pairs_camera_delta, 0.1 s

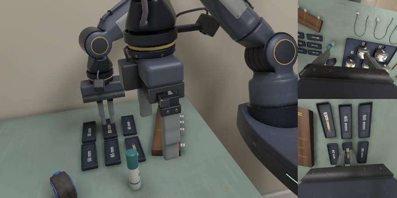R -118 58 733, 7 88 46, -97 16 -17, 12. L 12 44 396, 7 88 46, 29 42 -86, 110. Camera 435, -7 -88 -46

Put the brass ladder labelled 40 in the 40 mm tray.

R: position x=-2 y=-32 z=-17 rotation rx=+0.0 ry=+0.0 rz=-0.1 grip=+28 | L: position x=+0 y=+0 z=+0 rotation rx=+0.0 ry=+0.0 rz=+0.1
